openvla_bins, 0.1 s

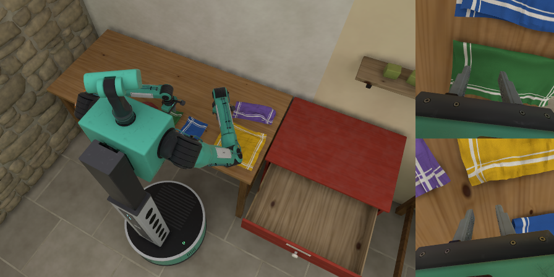R 76 -140 1869, 4 52 85, -46 76 -45, 38. L -224 -153 1890, 4 52 85, -46 77 -44, 50. Base. Camera 2385, -4 -52 -85

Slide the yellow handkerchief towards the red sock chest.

129 129 127 128 128 128 88 138 120 132 128 128 128 108 128 128 128
